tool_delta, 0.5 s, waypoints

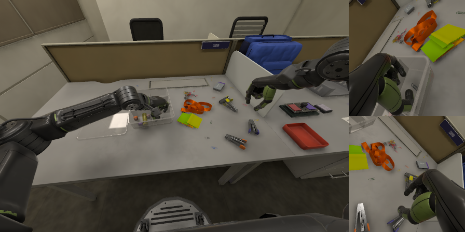R 291 280 332, 0 100 0, -27 0 96, 14, tips 15 27 124, 15 67 125, 6 44 74, -10 40 66, -21 39 60. L -62 413 404, 8 99 11, -58 14 -80, 18, tips 17 -24 107, 17 -70 108, 6 -44 70, -10 -41 62, -22 -40 56. Base. Head -6 46. Camera 441, 0 72 70, 100 0 0

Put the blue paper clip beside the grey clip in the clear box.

R500500500500500500499t500500500i500499500m500499500r500500499l500500500 L505493450500501505501t500500500i500500499m500500503r500501504l500500502 B500500500 E500500
